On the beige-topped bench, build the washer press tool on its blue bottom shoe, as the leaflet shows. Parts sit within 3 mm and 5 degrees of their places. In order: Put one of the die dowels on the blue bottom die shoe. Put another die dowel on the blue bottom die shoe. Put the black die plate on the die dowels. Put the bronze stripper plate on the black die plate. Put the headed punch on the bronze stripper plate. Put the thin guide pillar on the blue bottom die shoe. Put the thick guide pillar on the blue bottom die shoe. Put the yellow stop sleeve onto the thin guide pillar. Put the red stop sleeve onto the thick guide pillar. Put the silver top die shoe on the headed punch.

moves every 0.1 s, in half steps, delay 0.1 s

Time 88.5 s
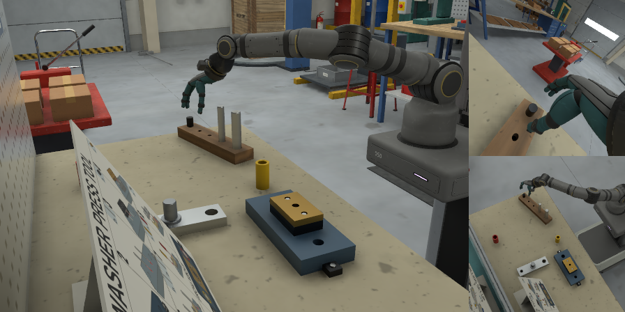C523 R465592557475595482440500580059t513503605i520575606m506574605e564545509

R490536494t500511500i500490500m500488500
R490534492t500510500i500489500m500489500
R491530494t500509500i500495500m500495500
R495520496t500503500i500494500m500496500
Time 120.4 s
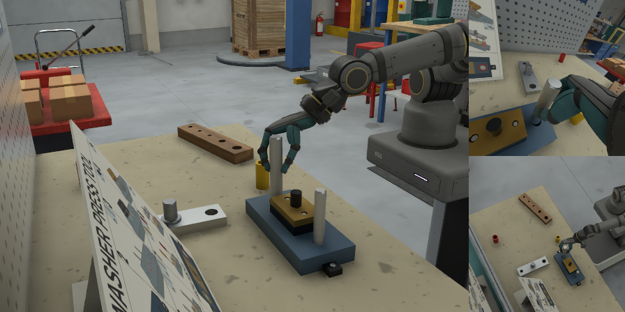C523 R516587439480587456409500542016t512523604i520552605m504552605e625534469

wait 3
R500496504
hold
Rt502523492m500487493
hold
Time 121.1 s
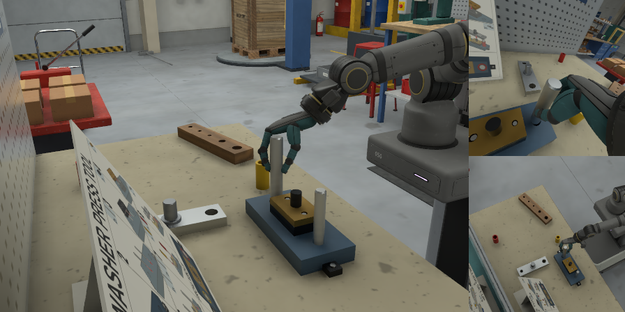C523 R516587439480588456409500542016t512523604i520552605m504552605e625534469

hold
R497498501503500499500
R496500500510500497500
R494504500512500498500
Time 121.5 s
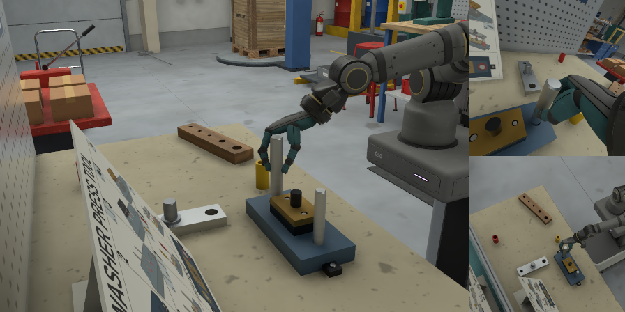C523 R516587439480588458409500542016t512523604i519552605m504552605e625534469

R496508500510500497500
R497508501
R499508502
R499506502
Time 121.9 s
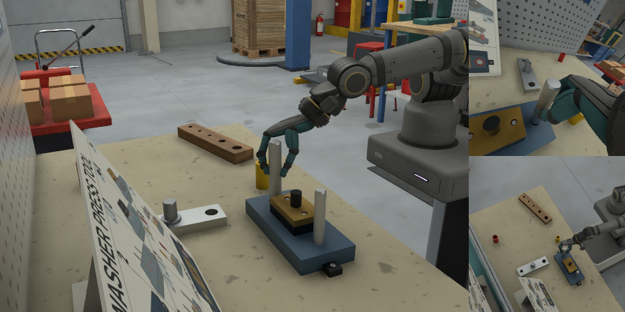C523 R515589438481590462409499542016t512523604i519552605m504552605e624537468

R501504503
R500502504
R500502504
R499504504
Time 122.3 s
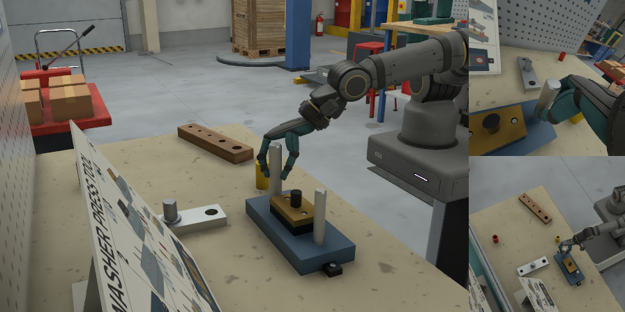C523 R516590438481590462409499542016t512523604i519552605m504552605e624537467

R499504502
R499506502
R499506502
R499510504
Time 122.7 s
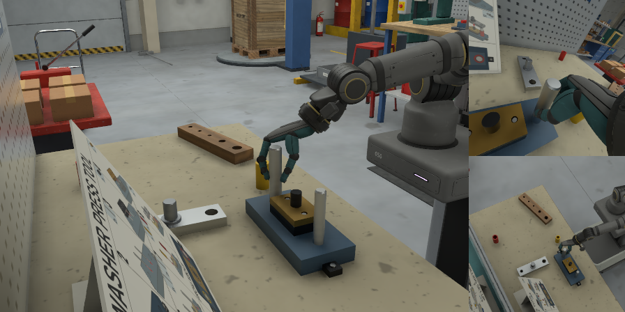C523 R515592438481590462409499542016t512523604i519552605m504552605e624537467

R499510504
R499510502
R499510502
R499510502
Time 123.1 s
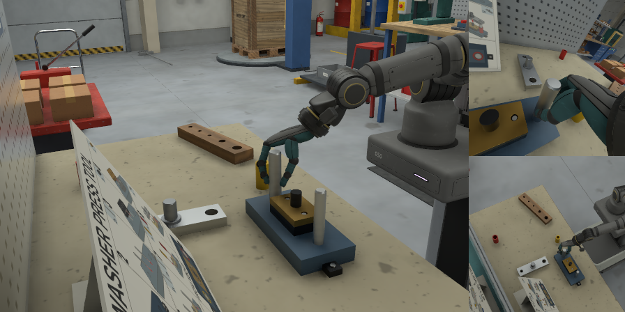C523 R515594438481590462409499542016t512523604i519552605m504552605e624538467

R501510503
R501508503
hold
hold
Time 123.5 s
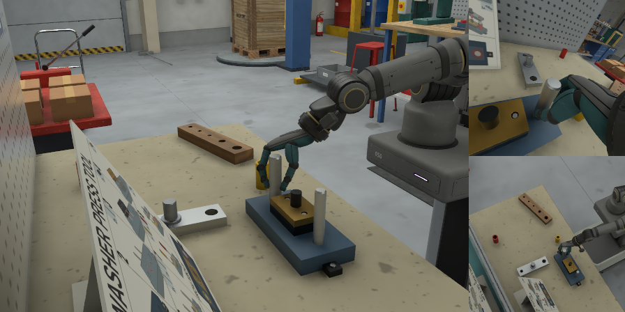C523 R515596439481590461409499542016t512523604i519552605m504552605e623538467

hold
R497504501t501518494i499492497m501490495
Rt500506499i500497500m500496499
Rt500499500i500501500m500501500
R499498502t500499500i500501500
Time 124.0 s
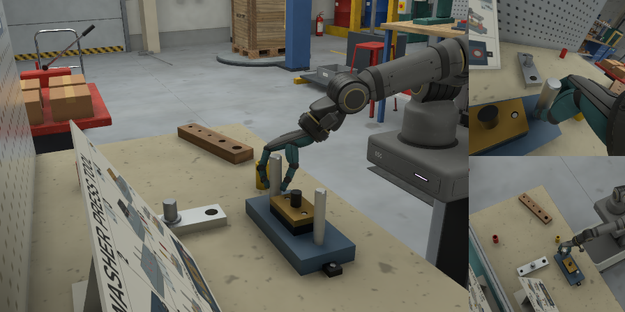C523 R515596439481590461409499542018t513522605i520552605m504552605e623538467

R501486507t500499500i500502500m500502500
R506470513t500498500i500503500m499503500
R509458521t500495500i500506500m499506500e518484509
R510452523t500491500i500512500m500511500
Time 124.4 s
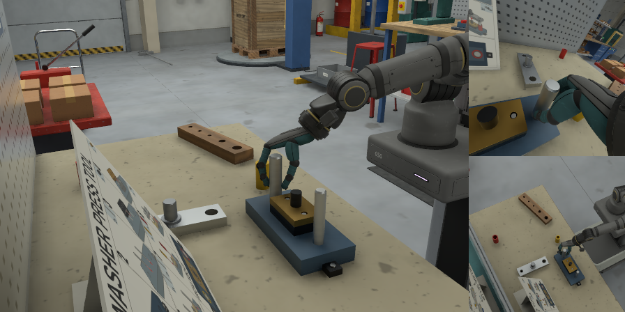C523 R516593440481590461409499541023t512520605i520556605m504555605e625536468

R508450523t500491500i500513500m501512500
R508452527500504500500i500509500
R508466549497512501500i500503500m501504500
R511488575497522501500m501501500
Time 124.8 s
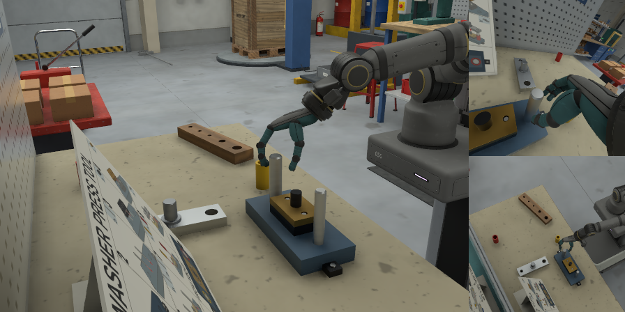C523 R518585444480590462410499543044t512511605i520568605m504568605e628533470

R505510599495532502500
R498522611495538502500
R487522611495538502500
R482516603495534502500
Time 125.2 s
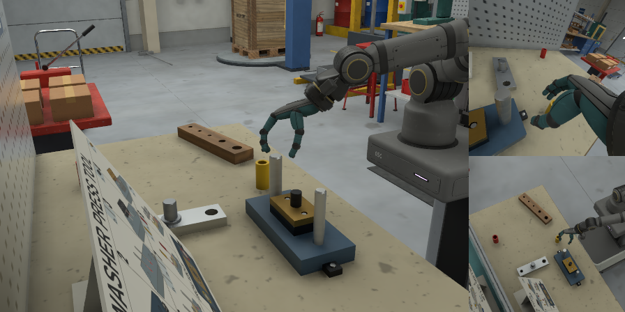C523 R518586460472589463419499559045t512510605i520568605m505568605e631533470

R481522574495524502500
R482530545497516501500t500501500
R489526517
R493514506
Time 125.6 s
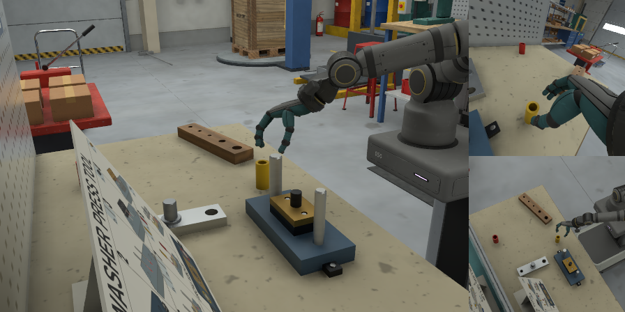C523 R515590473466587465428500570045t512510605i520568605m505568605e628534469

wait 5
R497500501
hold
hold
hold
R493514495t500503500i500497500m500497500
